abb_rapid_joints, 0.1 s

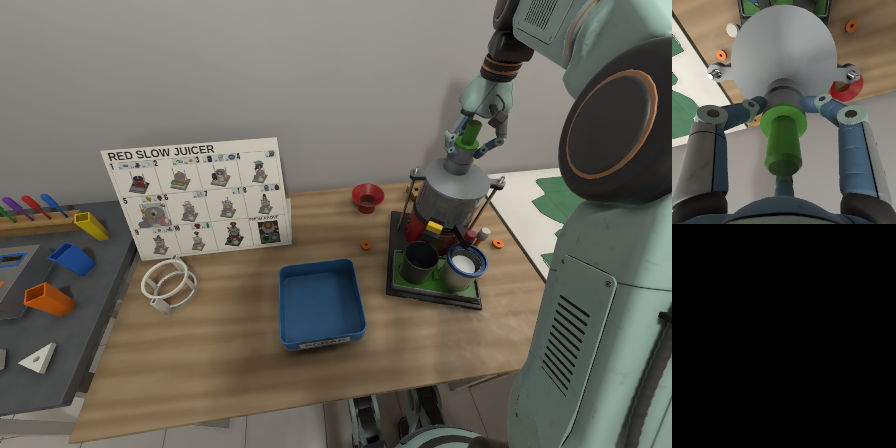R joints 18 19 66 3 84 -60, 510 -153 299, 0 0 -100, 74 67 0, 44, tips 0 -29 146, 25 14 146, -26 16 146. Torso joints 160. Base. Head -8 51. Camera 57 199 644, 62 -9 -78, -14 -99 0
MoveAbsJ [17.6,19.4,66.0,3.3,83.8,-59.8], vmax, fine, tool0;
g_MoveTo 43.5;
Set_thumb [0.0,-29.4,146.2];
Set_index [25.3,14.4,146.1];
Set_middle [-26.2,16.2,146.0];
Set_torso [159.7];
Set_base [0.0,0.0,0.0];
Set_head [-8.0,51.0];

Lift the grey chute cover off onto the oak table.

MoveAbsJ [18.0,19.4,61.7,3.4,88.1,-59.8], vmax, fine, tool0;
g_MoveTo 28.5;
Set_thumb [0.0,-3.5,134.2];
Set_index [-4.6,-2.4,128.2];
Set_middle [3.7,-3.7,127.3];
Set_base [-0.2,-0.1,0.0];
Set_head [-7.8,51.0];
